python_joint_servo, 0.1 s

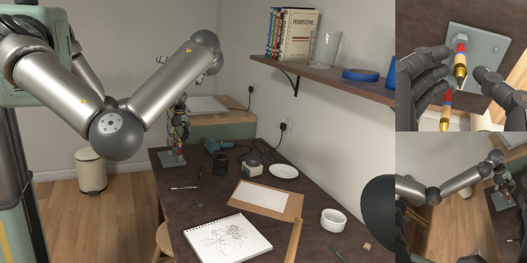R joints 52 45 -30 106 -68 35 170, 497 -56 1354, -12 96 -25, 92 1 -38, 126, tips 0 -75 145, 23 74 147, 0 74 147, -23 74 147. L joints 21 6 9 74 20 -96 -16, 574 365 903, 1 0 -100, -97 -25 -1, 26, tips 0 23 145, 23 -21 147, 0 -21 147, -23 -21 146. Torso joints 926. Base. Camera 313 -984 1520, 24 89 -38, 97 -25 3
right.servo_j([0.907, 0.794, -0.528, 1.853, -1.190, 0.615, 2.966])
right.gripper.move(0.126)
right.move_thumb(0.000, -0.075, 0.145)
right.move_index(0.023, 0.074, 0.147)
right.move_middle(0.000, 0.074, 0.147)
right.move_ring(-0.023, 0.074, 0.147)
left.servo_j([0.371, 0.098, 0.159, 1.294, 0.345, -1.672, -0.273])
left.gripper.move(0.026)
left.move_thumb(0.000, 0.023, 0.145)
left.move_index(0.023, -0.021, 0.147)
left.move_middle(0.000, -0.021, 0.147)
left.move_ring(-0.023, -0.021, 0.146)
torso.move(0.926)
base.move(0.000, 0.000, 0.000)

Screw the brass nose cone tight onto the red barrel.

left.servo_j([0.388, 0.099, 0.114, 1.271, 0.563, -1.666, 0.023])
left.move_middle(0.000, -0.022, 0.147)
